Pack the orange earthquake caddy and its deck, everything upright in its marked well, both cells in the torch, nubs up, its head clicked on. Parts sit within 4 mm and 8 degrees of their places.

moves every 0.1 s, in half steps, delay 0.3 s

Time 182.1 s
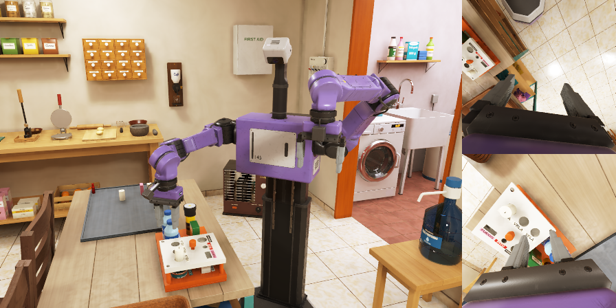C516 R447636505499600499404499526043e439597587 L560580479500600500590500456094e620536536

R426502625e454506621
R428500625
R426500625
R426500625
R426500625
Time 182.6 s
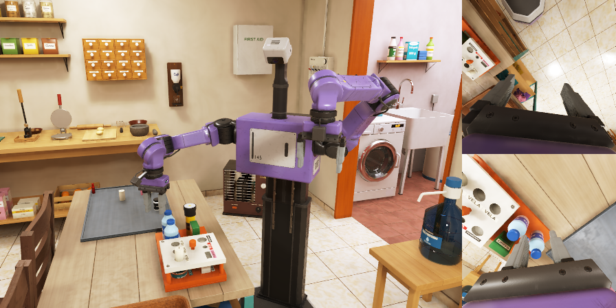C516 R433636528499600499404499526043e424599613 L560580479500600500590500457094e620536536

R426500625
R426500625
R428500625
R428500625
R428498623
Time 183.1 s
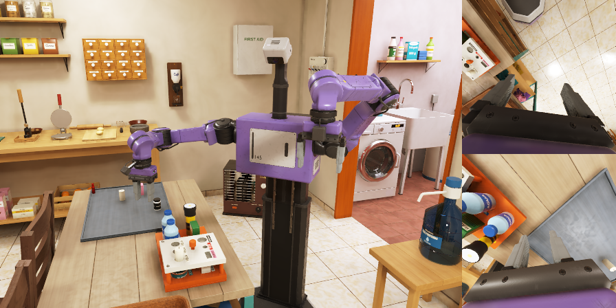C516 R417636554499600500404499526043e420596640 L560580479500600500590500457094e620536536

R428500623
R428500623
R428500623e540454573
R428498623
R428500623
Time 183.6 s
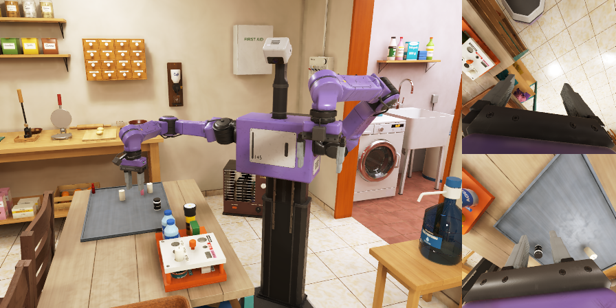C516 R400636583499600500403499526043e424587663 L560580479500600500590500457094e620536536

R428502623500500500500
R428510623
R430522621
R433538612
R443558599e510496511
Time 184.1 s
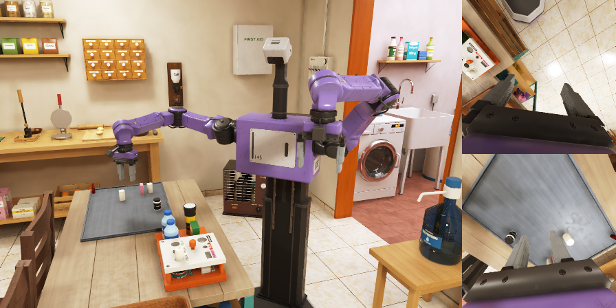C516 R384637609500600500403500526043e433579678 L560580479500600500590500457094e620536536

R456570577
R474568546
R487552522
hold
R498512502
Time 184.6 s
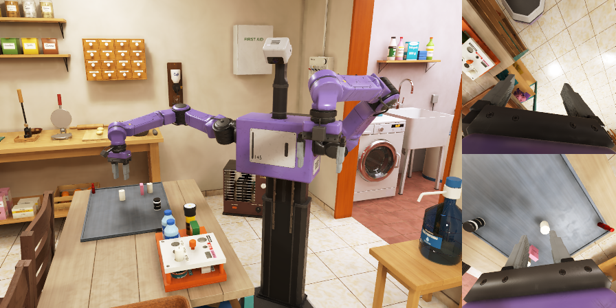C516 R372644630500600500403500526043e437577682 L560580479500600500590500457094e620536536

hold
hold
hold
hold
hold
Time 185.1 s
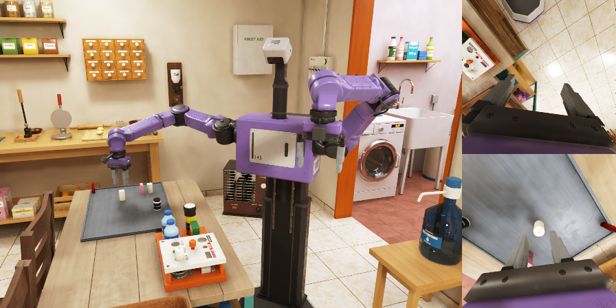C516 R369652635500600500403500526043e436579682 L560580479500600500590500457094e620536536

R500516500
R500534500
R500548500
R500552500
R500552500
R502548500
R502532500
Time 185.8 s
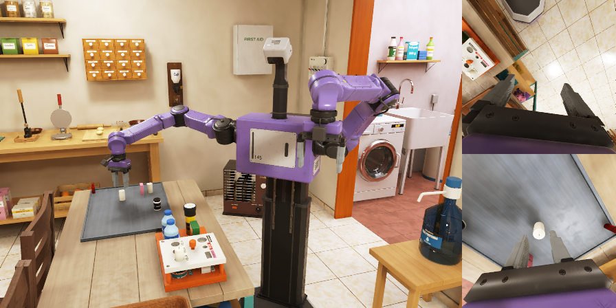C516 R369657635500600500403500526043e435580681 L560580479500600500590500457094e620536536

R500516500500500500500
R500504500
hold
hold
hold
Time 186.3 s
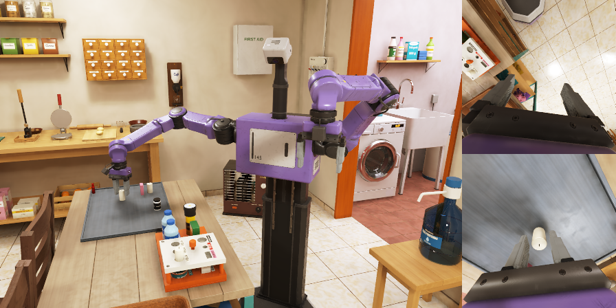C516 R369665635500600500403500526043e434582680 L560580479500600500590500457094e620536536

hold
R500500500500500500492
hold
R500500500500500500492
hold
R500500500500500500492
hold
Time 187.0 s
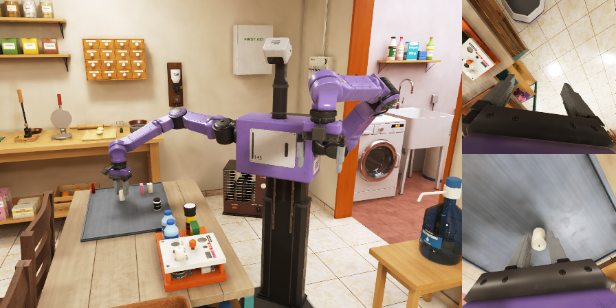C516 R369665635500600500403500526027e434582680 L560580479500600500590500457094e620536536

R502482500
R502450498
R508416487500500500492e514476512
R518392471
R533388447
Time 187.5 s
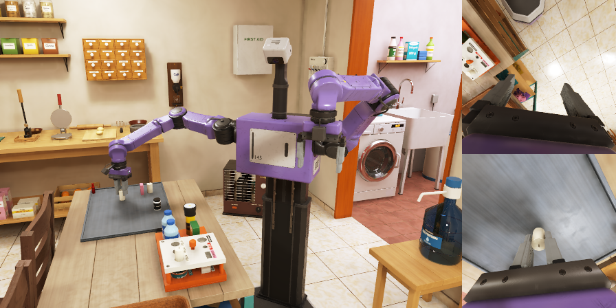C516 R369664634500600500403500526026e434582680 L560580479500600500590500457094e620536536

R546396425
R556414408
R565434396
R568450390
R571462385
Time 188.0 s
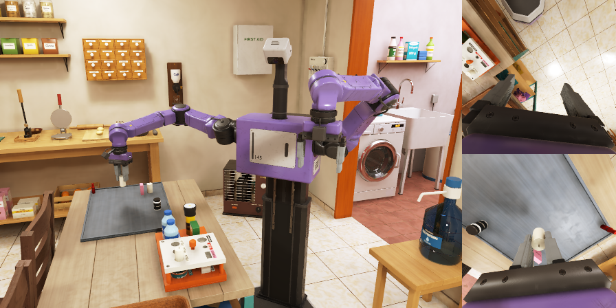C516 R375643625500600500403500526025e436578682 L560580479500600500590500457094e620536536

R573470383
R573478381
R573486381
R573490381
R575494381
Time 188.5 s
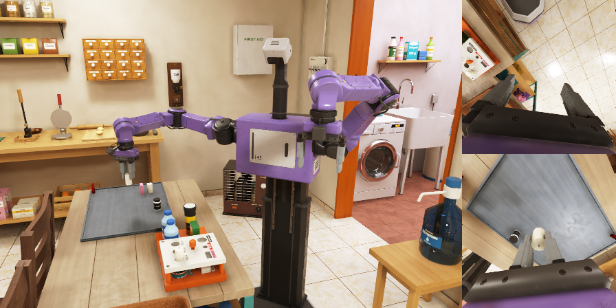C516 R389633602500600500403500526025e431580676 L560580479500600500590500457094e620536536

R575496381
R575500381498500500500
R575500381496500501500
R575500381
R575500381496500501500
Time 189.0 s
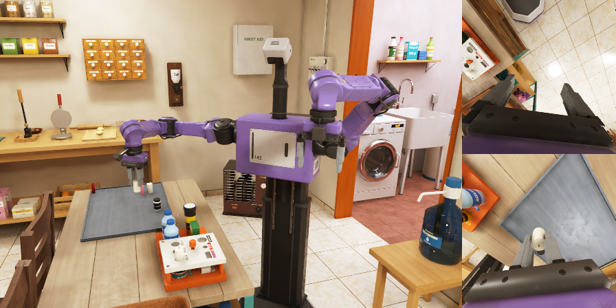C516 R405631577500600501404500526025e423589660 L560580479500600500590500457094e620536536

R575500381494500503500
R575500381e506528382
R575498381494500503500
R575500381
R575500381494500501500
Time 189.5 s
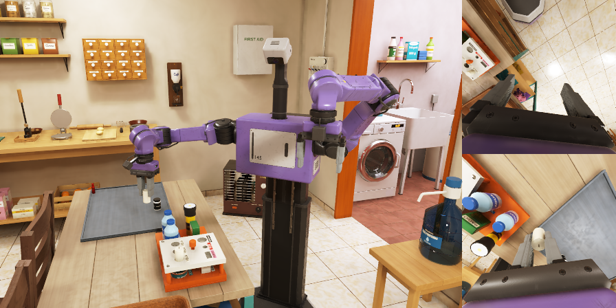C516 R420632554500600499404500526025e419595636 L560580479500600500590500457094e620536536

R575500381
R573502381494500503500
R573504381494498503500
R573512381494498503500
R573522383494500501500
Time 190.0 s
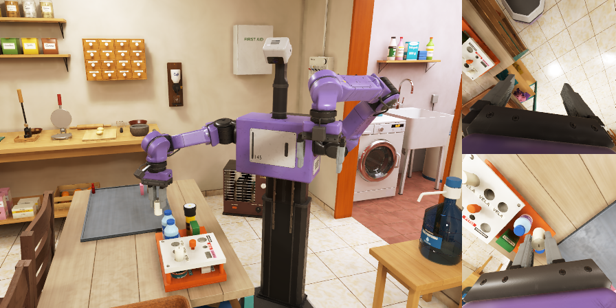C516 R437631526499600496404500526025e424598611 L560580479500600500590500457094e620536536

R566538394494500501500e575518411
R554556410494500503500e571530430
R538566436494500503500
R521560461494500503500
R508544483
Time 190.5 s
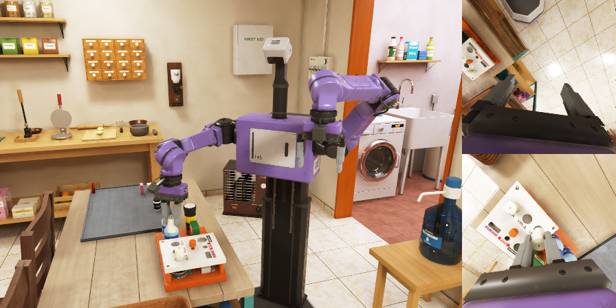C516 R453636502497600493403499526025e438598588 L560580479500600500590500457094e620536536

R501524496496500501500
hold
hold
hold
hold
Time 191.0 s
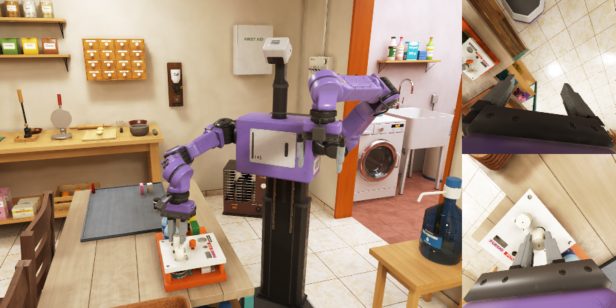C516 R457646495496599490403499526025e446604582 L560580479500600500590500457094e620536536

hold
R498500500
hold
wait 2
R500504502
R498508502
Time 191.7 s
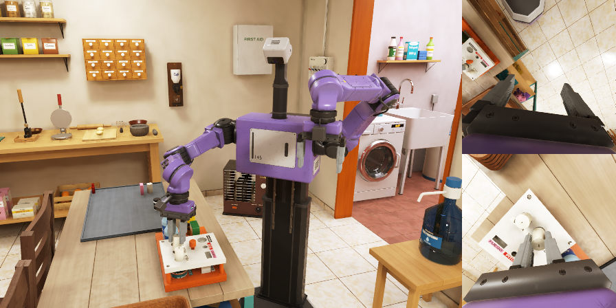C516 R457646495496599490404499526025e446605582 L560580479500600500590500457094e620536536

R498510502
R498510502
R501506504
R503504506
R501502504506500497500
R500502500512500496500
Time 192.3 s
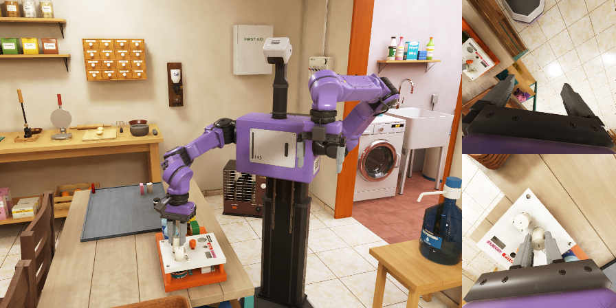C516 R457647495496599490404499526025e446605583 L560580479500600500590500457094e620536536

R497502496517500494500
R499506496517500494500
R499510496
R500518498
R500522498
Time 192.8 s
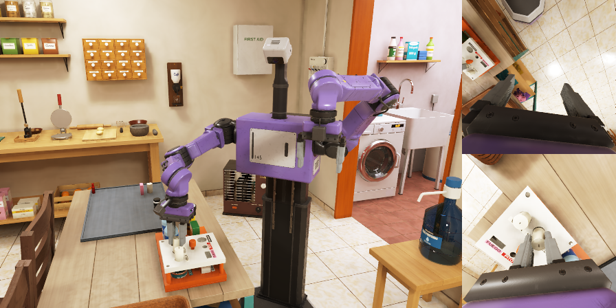C516 R457648496498600495403499526025e447604581 L560580479500600500590500457094e620536536

R500522500
R500518500
hold
hold
hold
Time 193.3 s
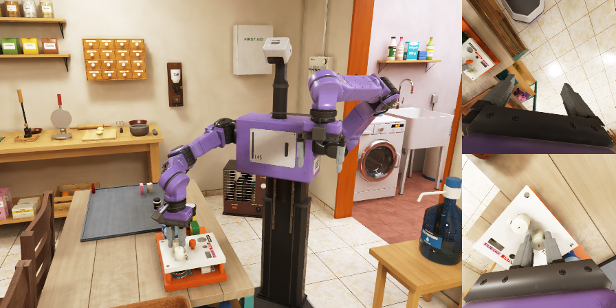C516 R456651495500600500403500526026e450603578 L560580479500600500590500456094e620536536

hold
R500506500
R500502500502500500511
R500500500
hold
R500496500
R500492500
R500466500
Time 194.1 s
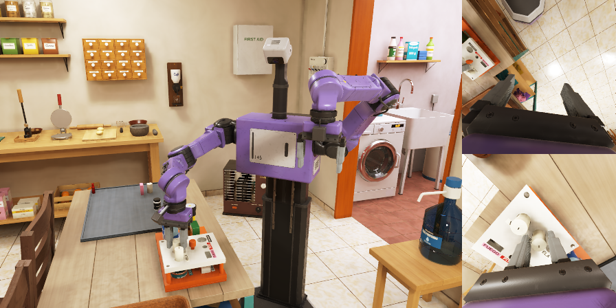C516 R456651495500600501403500526036e451603578 L560580479500600500590500457094e620536536

R497436506
R483420535498504500500
R467426569500506500506
R454452603500510500500
R444476621500512500500e409512603
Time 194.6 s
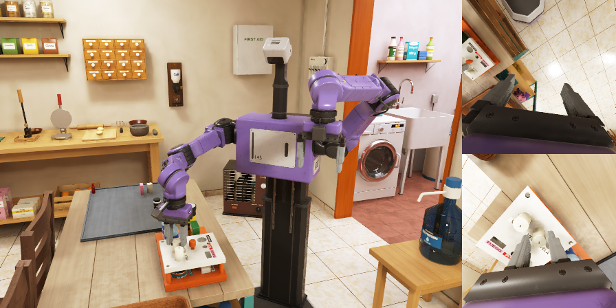C516 R456646495500600501403500526036e450600578 L560580479500600500590500457094e620536536

R441494629502512498500e417522614
R443500631502512498500
R445502631502512500500
R445502633502512500500
R445502633502512500500
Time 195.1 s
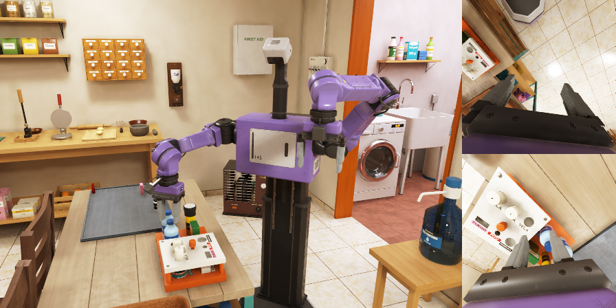C516 R447636514499600499405500532042e433600595 L560580479500600500590500456094e620536536

R446500635502512500500
R448502634502512500500
R448500634502512500500
R450500634502512500500e498454646
R450500634502514500500e510442644
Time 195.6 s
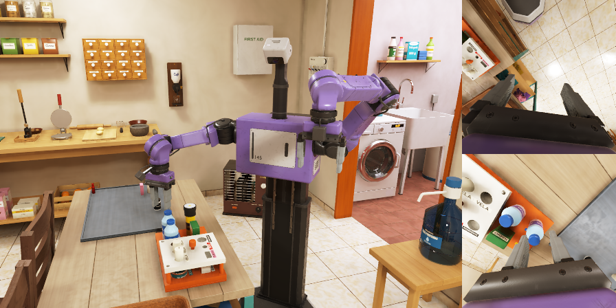C516 R435636542500600499409500540042e421601622 L560580479500600500590500457094e620536536

R452500634502514500500
R452500636502514500500
R454500636502512500500
R454500636502512500500
R456500633500512498500e574436615
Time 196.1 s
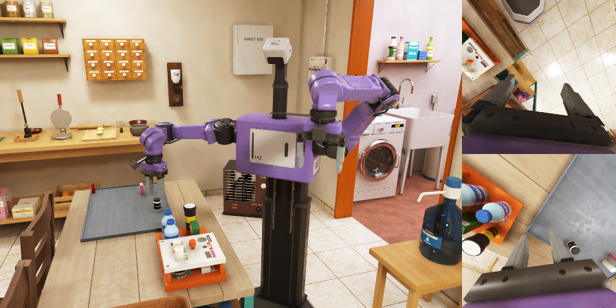C516 R425636567499600499412500548042e421592653 L560580479500600500590500457094e620536536

R458500633500512500500
R460500635500512500500
R460498635502512500500
R460498635502512500500
R460500635502512500500e585470559
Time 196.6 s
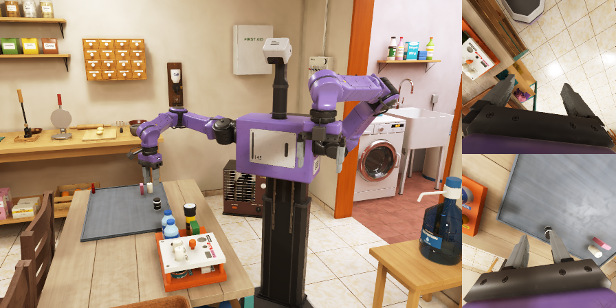C516 R414636598500600499417500556042e434579680 L560580479500600500590500457094e620536536

R460504635500512500500e581474549
R462508634500514500500e576480542
R464518634500514500500e567488533
R467530630502512500500
R471550615502510500500
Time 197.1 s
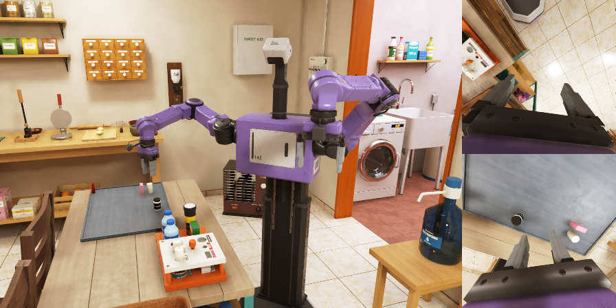C516 R405637627500600500423500563042e453572695 L560580479500600500590500457094e620536536

R477566596502508500500
R484570563
R490560534
R496538513
hold
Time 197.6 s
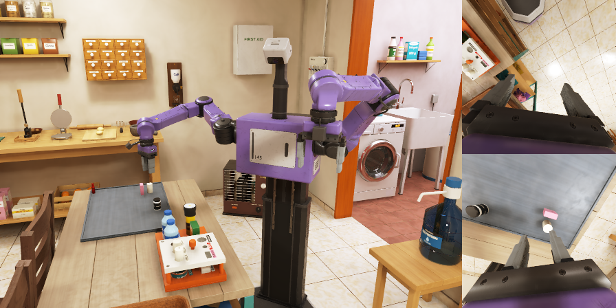C516 R398644653500600500428500570042e464571701 L560580479500600500590500457094e620536536

hold
hold
hold
hold
hold
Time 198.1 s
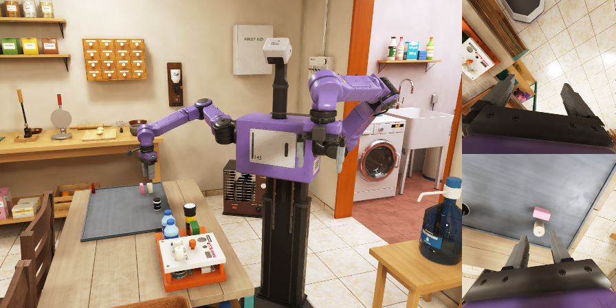C516 R397652657500600500429500570042e464574702 L560580479500600500590500457094e620536536

R500518500
R502536500500502500500
R502550500
R500552500
R500552500
R500548500e487508496
R500532500e492504497
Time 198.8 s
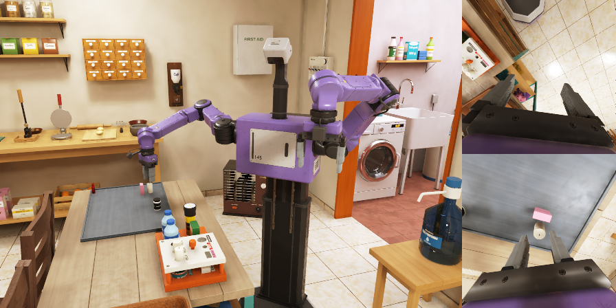C516 R397657657500600500430500571042e463575702 L560580479500600500590500457094e620536536

R500516502
hold
hold
hold
hold
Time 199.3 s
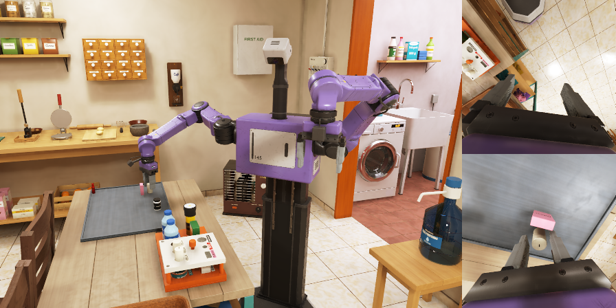C516 R397665657500600500430500571042e460578701 L560580479500600500590500457094e620536536

hold
R500498500500500500492
hold
R500500500500500500492
hold
R500500500500500500494
hold
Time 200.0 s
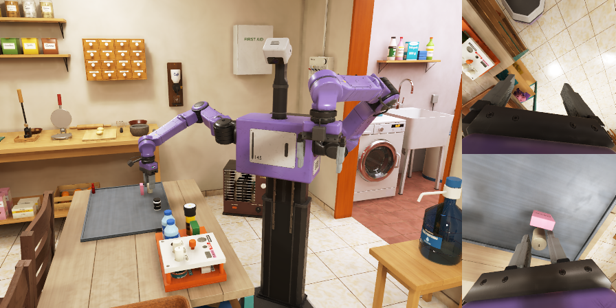C516 R397665657500600500430500571034e460578701 L560580479500600500590500457094e620536536

hold
hold
R502482498500500500492
R501450496
R504416485500498500500
R508394467500496500500
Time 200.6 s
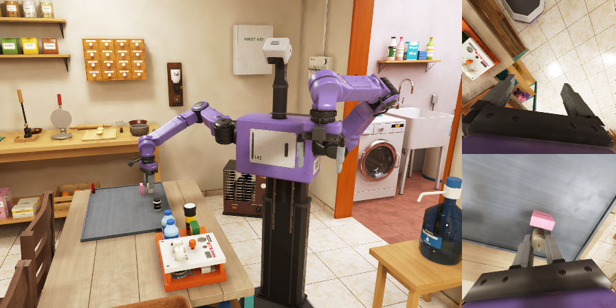C516 R397665657500600500430500571026e460578701 L560580479500600500590500457094e620536536

R516390439500494500500
R521400416500492500500
R526416395500490500500e471480482
R528434383500488498500e454486474
R533450374500488498500
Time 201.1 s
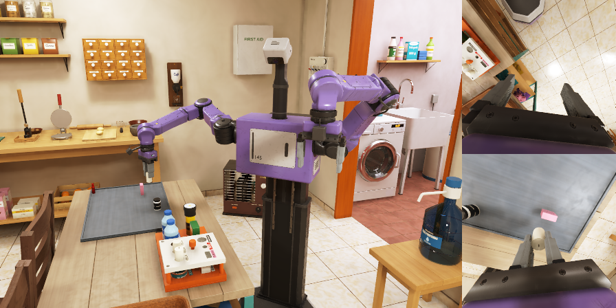C516 R398647651500600500428500569026e463573701 L560580479500600500590500457094e620536536

R535462370500488498500
R538470368498488500500
R538478368498486500500
R540486367498486500500
R540490365500486500500
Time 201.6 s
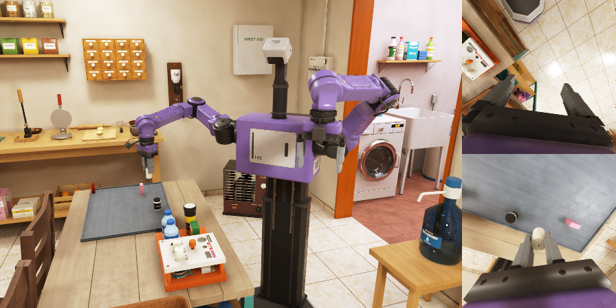C516 R405634626500600501423500563026e453571695 L560580479500600500590500457094e620536536

R542494365500488500500
R544498367498488500500
R547500368496488501500
R547500368496486501500
R549498368496486503500
